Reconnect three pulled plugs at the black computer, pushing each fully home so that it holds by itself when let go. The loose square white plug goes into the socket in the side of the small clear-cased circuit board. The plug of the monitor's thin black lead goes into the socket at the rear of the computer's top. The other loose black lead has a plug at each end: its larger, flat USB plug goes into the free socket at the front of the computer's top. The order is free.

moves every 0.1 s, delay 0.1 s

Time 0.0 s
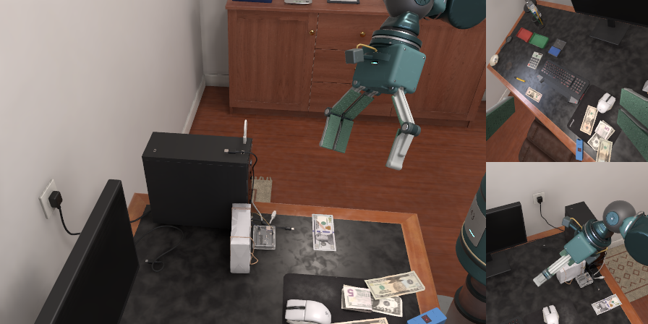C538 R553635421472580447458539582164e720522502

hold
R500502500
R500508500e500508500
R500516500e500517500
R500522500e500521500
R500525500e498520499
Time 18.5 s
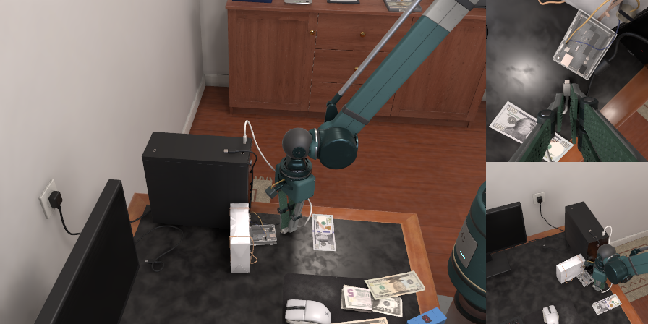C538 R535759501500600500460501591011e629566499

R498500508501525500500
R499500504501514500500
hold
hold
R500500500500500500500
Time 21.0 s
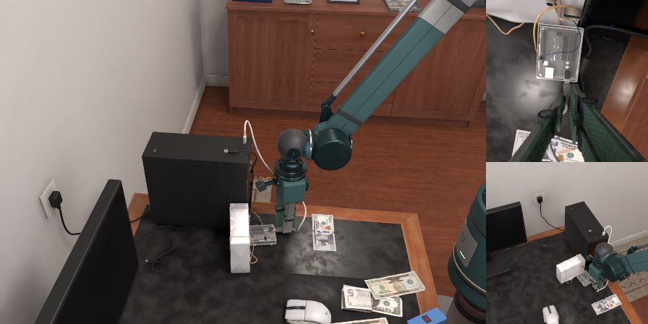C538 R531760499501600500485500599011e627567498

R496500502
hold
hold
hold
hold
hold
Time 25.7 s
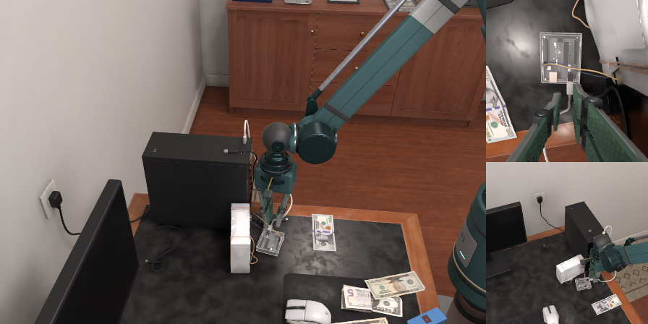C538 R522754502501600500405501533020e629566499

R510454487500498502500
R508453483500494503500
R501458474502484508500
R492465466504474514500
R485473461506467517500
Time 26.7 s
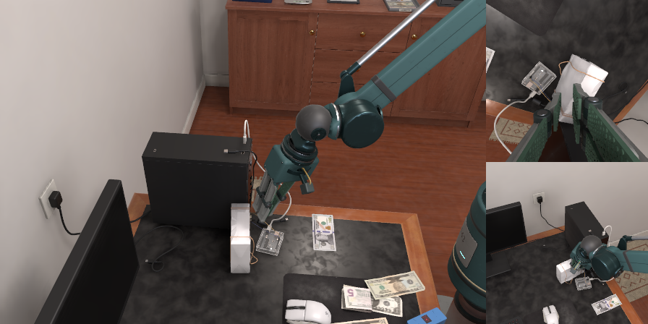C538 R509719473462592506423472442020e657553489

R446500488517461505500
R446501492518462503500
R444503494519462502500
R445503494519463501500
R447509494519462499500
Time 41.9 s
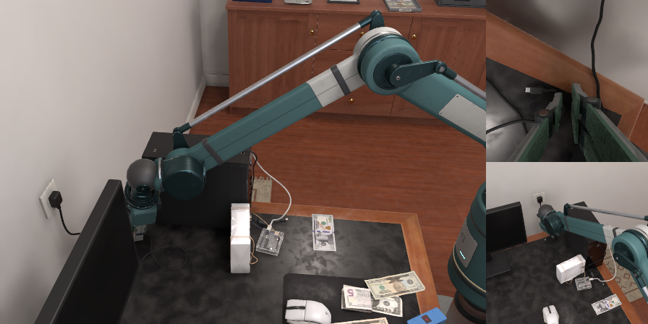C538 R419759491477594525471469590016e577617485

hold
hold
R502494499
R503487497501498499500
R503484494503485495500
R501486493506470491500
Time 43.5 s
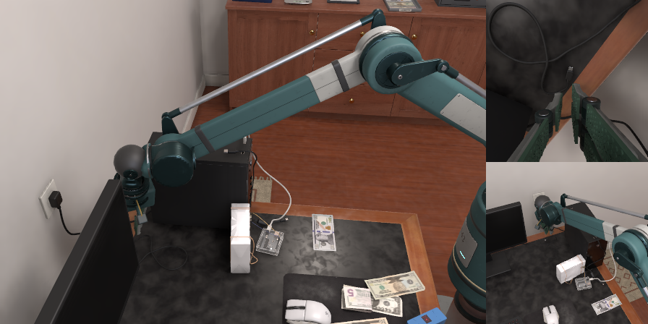C538 R417749484484597518419497441016e577616485

R498498496505456491500
R499499497505456491500
R499500498505456491500
R499500499505456490500
R499501499504456490500
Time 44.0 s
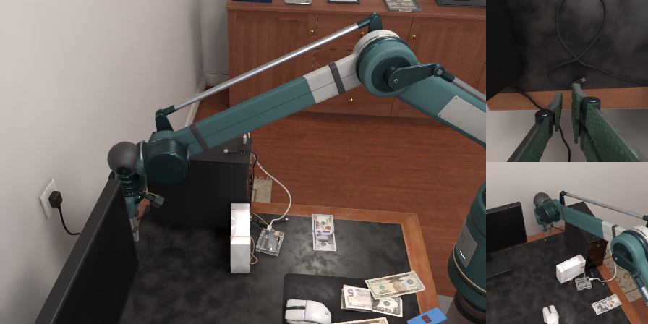C538 R416748482488598515494514401016e576619485

R500501499503456491500
R500502500503455491500
R500503500503455491500
R500502500502456492500
R500503500501456492500
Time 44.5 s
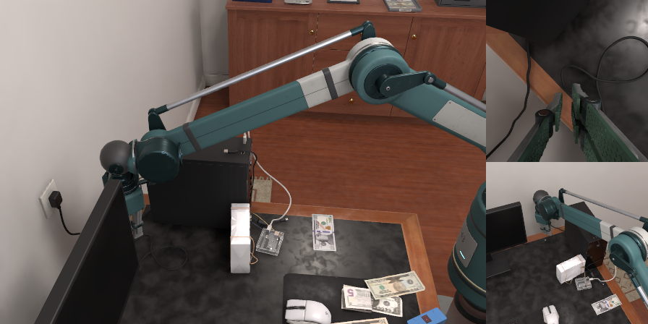C538 R416749482493599512574513434016e573624486

R500504500500455492503
R500505501499456493500
R501505503498457494505
R500506502497462495500
R500505502497469497500
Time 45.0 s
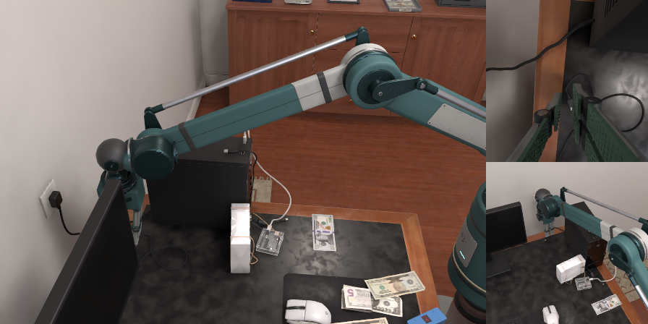C538 R417751482498600507600502504021e571627488

R500504501498481498500
hold
hold
hold
R501510499502500501500
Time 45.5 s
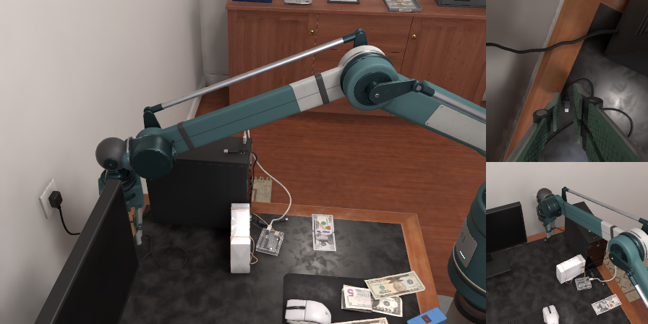C538 R417753483499600504596500527021e570629489

R502519499504500502500
R501518499503500501500
R501512499
R500506499
hold
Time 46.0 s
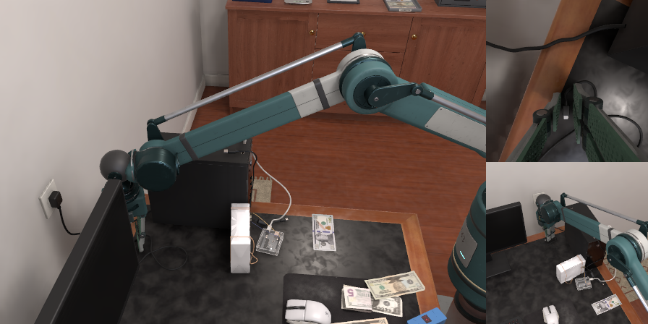C538 R417760482498600508596500527021e569631487

hold
R500500500500500500479
hold
hold
hold
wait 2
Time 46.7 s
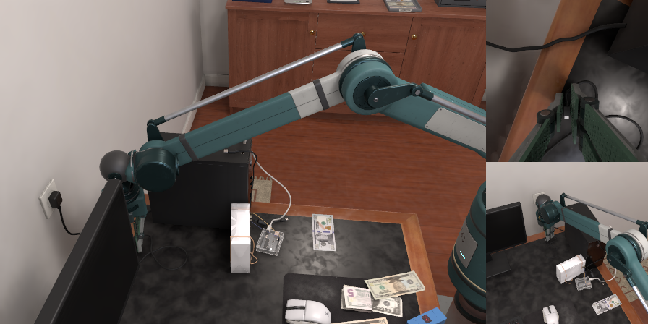C538 R417760482498600508596500527012e569631487

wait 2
R500487500500499501500
R500472500501497503500
R501459500501491507500
R502453500502486510500
R504449501504483512500
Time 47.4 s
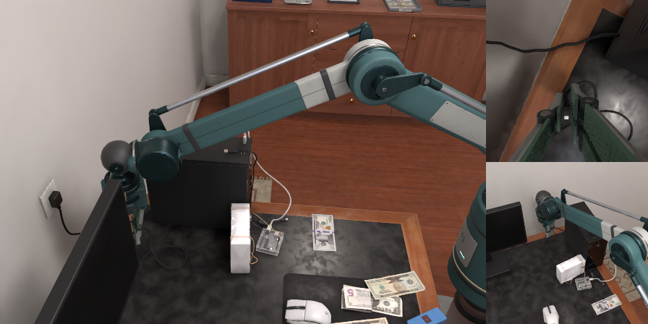C538 R417747483490599509593506537012e577616487

R504450501505482513500
R505450502506482514500
R506452503507482515500
R507455504508483516500
R507458505508484517500
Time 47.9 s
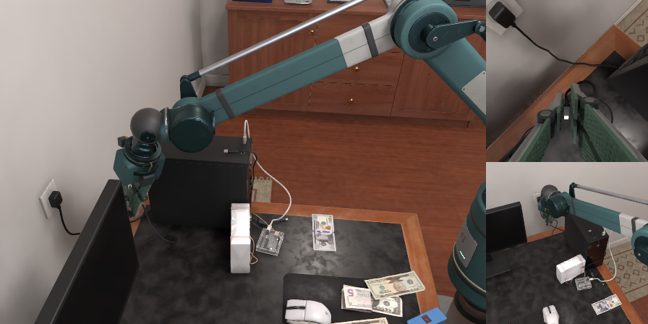C538 R420719483462592511571521568012e599589488

R507462505508485517500
R507465506508487516500
R507467507509488516500
R507467507510488517500
R508467507510489517500
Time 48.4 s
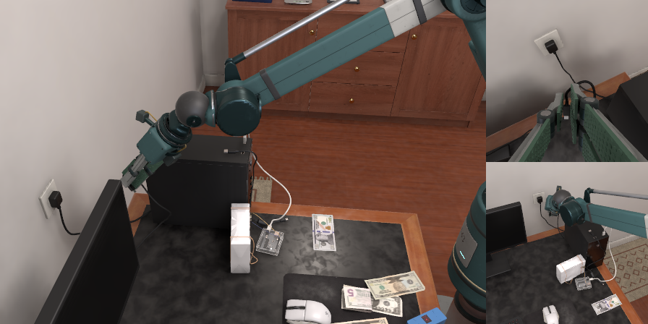C538 R424700486436576511545525586012e616575490

R508468507510490516500
R509470510511490517500
R511474513511491517500
R514480520511493517500
R517487527512494517500
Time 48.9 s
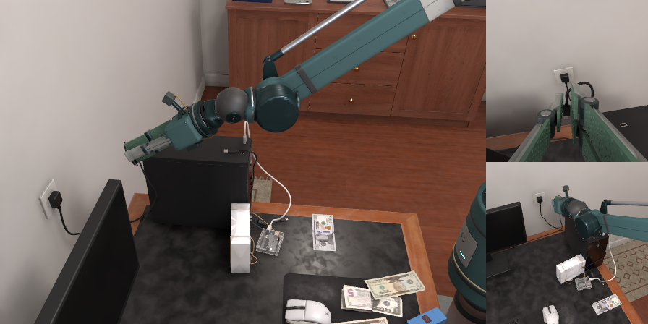C538 R430681492412547509517514597012e632564494

R522497535511496516500
R524505538509499514500
R516514533507500510500
R507518523504501506500
R501518514502501503500
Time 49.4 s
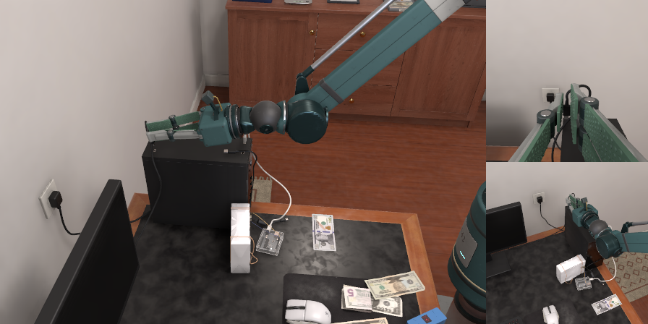C538 R441683510402520509509500600012e629566500

R499513508
R499508504
R500502501500501499500
hold
hold
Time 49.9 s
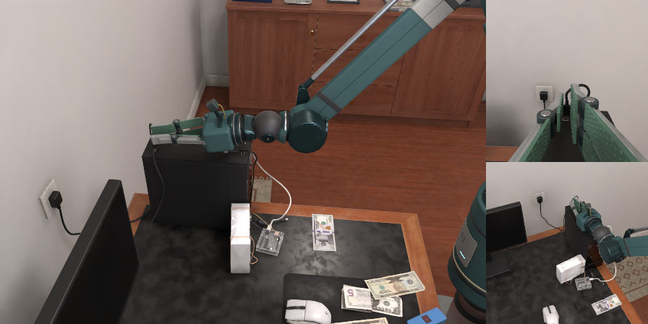C538 R441687513402518511511499599012e626568500

hold
hold
hold
hold
hold
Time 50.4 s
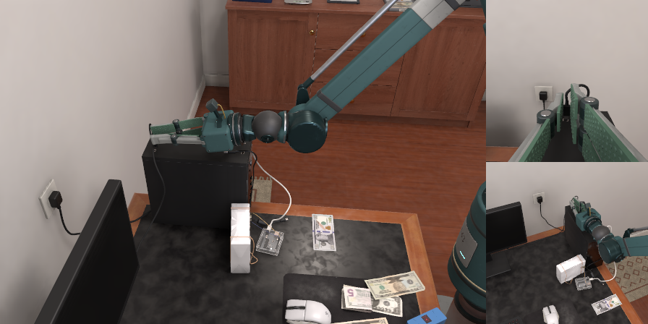C538 R441687513402518511511499599012e626568500

R499502500500501500500
R498504499500502500500
R497504499500502500500
R498503500
R498503500
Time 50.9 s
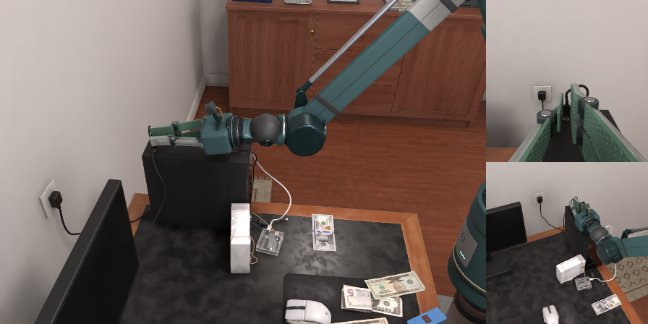C538 R440689513402518513513499599012e624569500

R498502500
R497502501
R498502501
hold
R499501500
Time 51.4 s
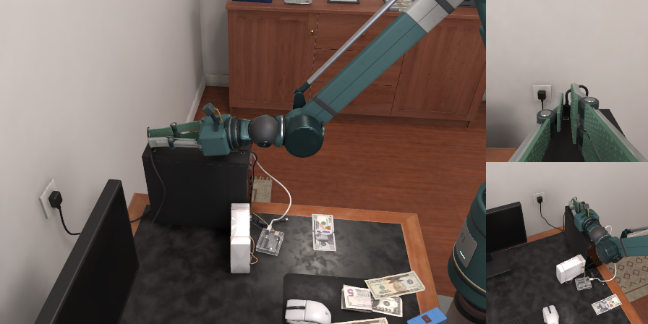C538 R439690513402518513513499599012e623569500

hold
hold
hold
R501502500
R502503500
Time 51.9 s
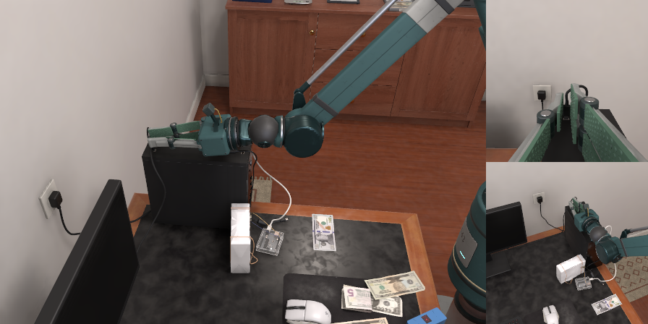C538 R439690513402518513513499599012e623570500

R503503500
R504503500
R505505500
R504506500
R502506500
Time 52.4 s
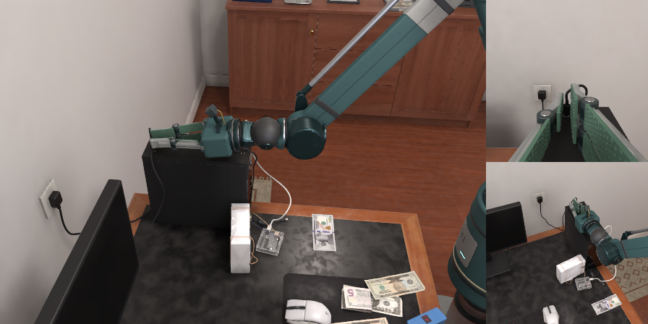C538 R440691513402516513513499599012e622570500

R502506500
hold
hold
hold
R501503500
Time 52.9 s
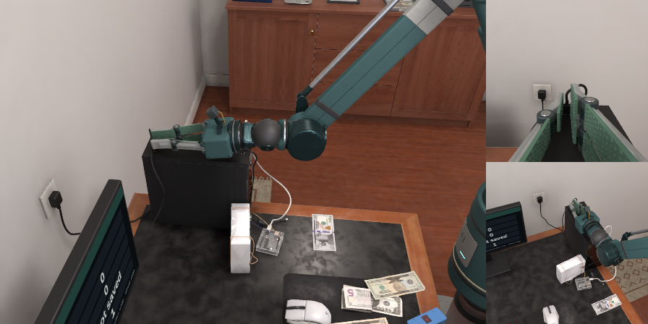C538 R440691513402516513513499599012e622570500

R501502500500500498510
R501502500500500498507
hold
hold
hold
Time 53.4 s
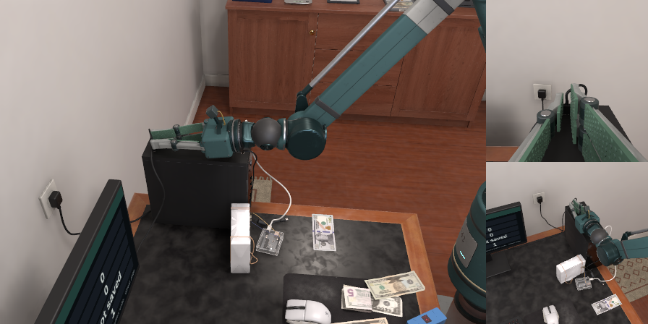C538 R440691513402517512512499599019e623570500

R501502500
R500501500
R499498501
R498494501
hold
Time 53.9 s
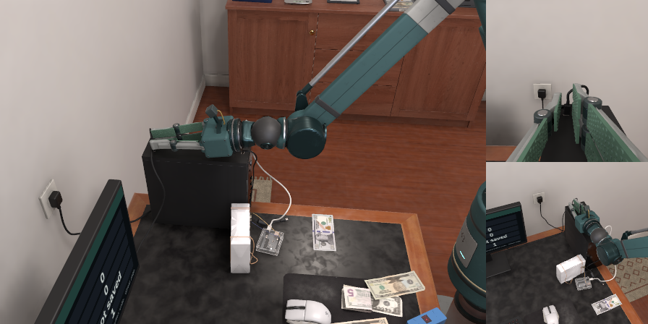C538 R440690513402518513513499599019e624569500

hold
hold
R500500500500500500481
hold
hold
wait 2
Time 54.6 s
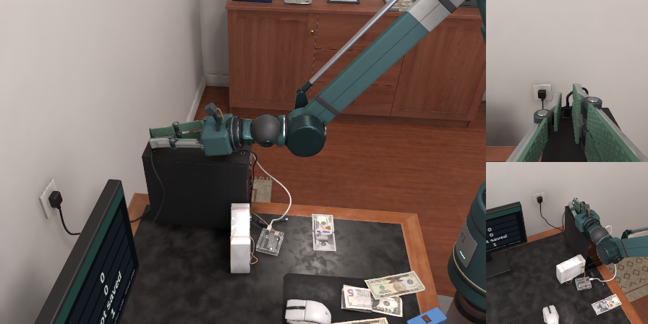C538 R440690513403518513513499599010e624569500

hold
hold
R498503498
R498505497
R498506497
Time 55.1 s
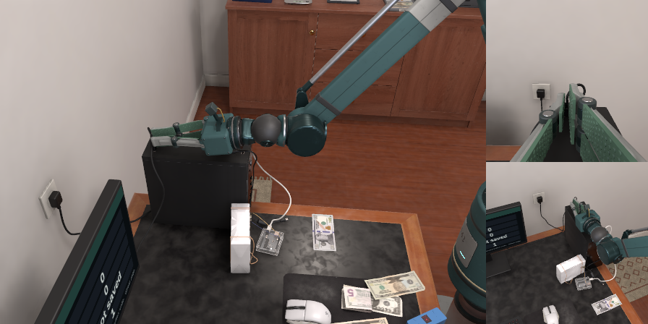C538 R441690513403518513513498599006e624569500

R497506497
hold
hold
hold
R498503498
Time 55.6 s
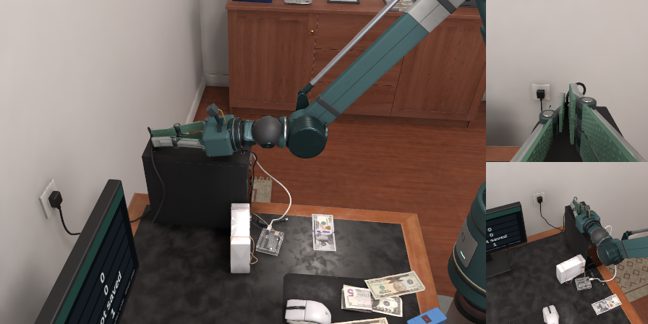C538 R441690513402518513513498599006e624569500

R499502499498500499520
hold
R499501499499500500500
hold
hold
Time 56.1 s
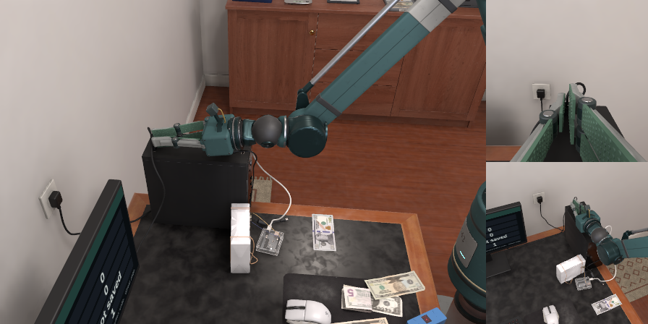C538 R441690513403518513513498599007e624569500

hold
hold
hold
R508498499
R516494498499500499500
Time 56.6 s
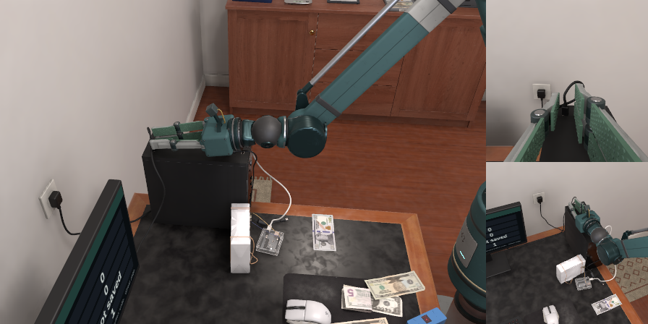C538 R442690513403518513513499599026e625568500

R523488497492503496500
R526484497485506491500
R528479497480509488500
R526480498477512487500
R524484498475515488500
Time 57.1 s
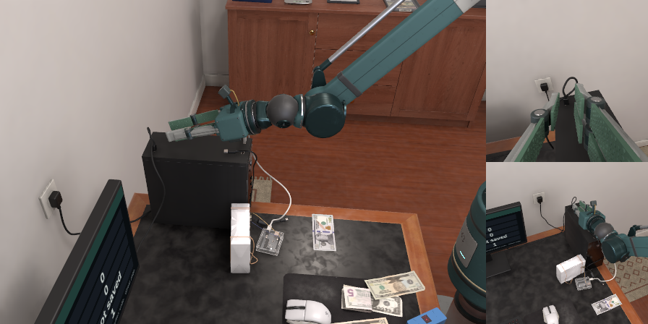C538 R456681511410539517529525592027e648556498

R523488499473517489500
R522492499471520489500
R522496499469523490500
R520500499468527491500
R519502500469530491500
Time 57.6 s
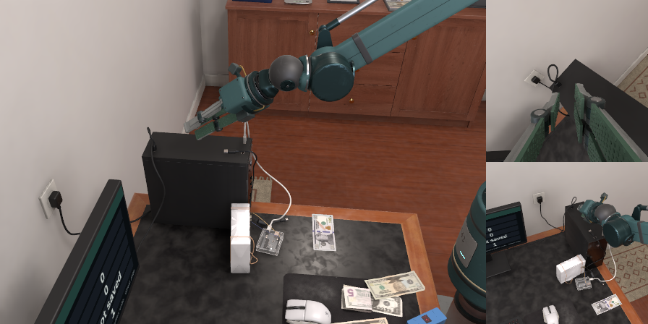C538 R469677511429567519567559545027e663552497

R518504500470532491500
R518506501471534491497
R518507500473535491497
R517507500475536490500
R517507501477538489500
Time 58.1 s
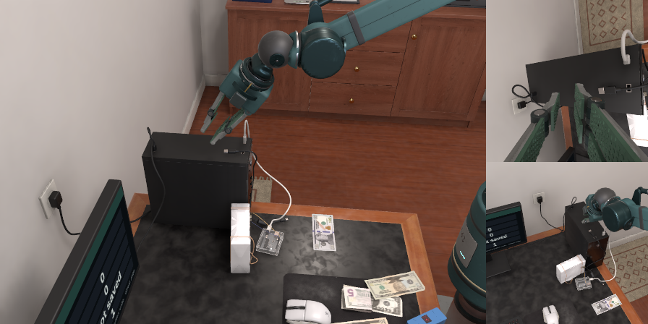C538 R480679510453587516578549461025e662552498

R518507501479539488500
R518507500481540488500
R517508501483540487500
R517507501485541486500
R518507501488541486500
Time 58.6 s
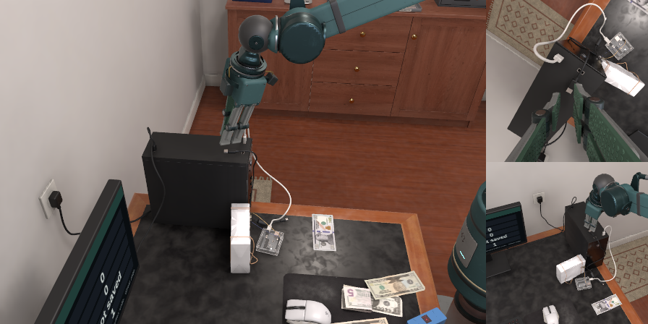C538 R491683510483598507528511405023e654554499

R515506500491535487500
R511505501494526489500
R505504501497514493500
R500503501499504497500
hold
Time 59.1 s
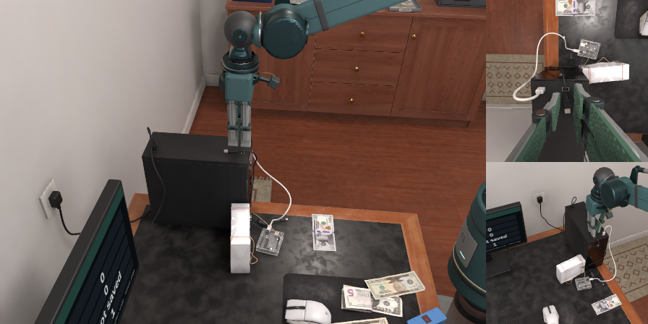C538 R496684510499600500488500401023e648557501

R499501500500500499500
hold
R499502500500499500500
R499511501500494500500
R498521502500491500500
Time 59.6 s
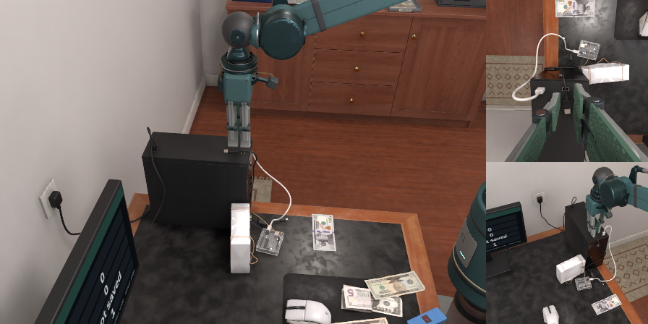C538 R496687510500600500492500400024e646557501

R498520501500493500500
R500514500
R500507500
hold
hold
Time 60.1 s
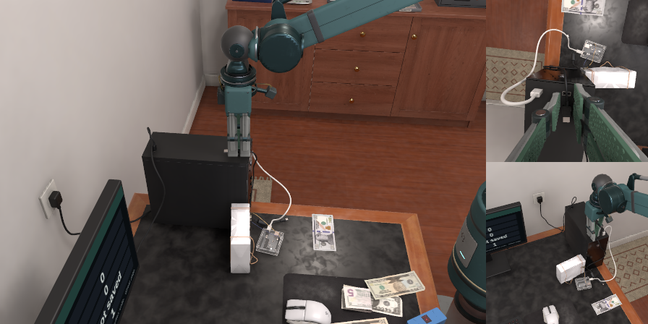C538 R496693511500600500498500400024e643559501

R500500500500500500477
hold
hold
hold
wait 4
R500489499501493504500
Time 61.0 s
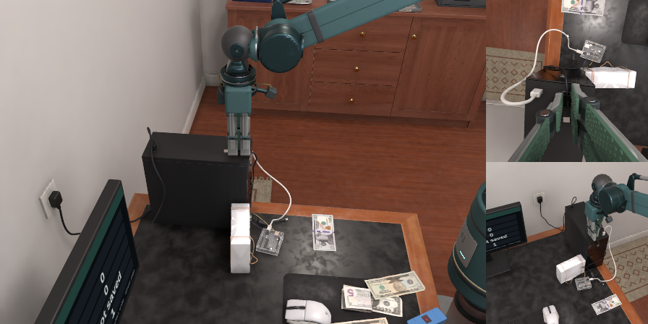C538 R496693511500600500498500400014e643559501

R501479497502484509500
R505479497504473513500
R506486497507464515500
R507489497510460515500
R507491497513459514500
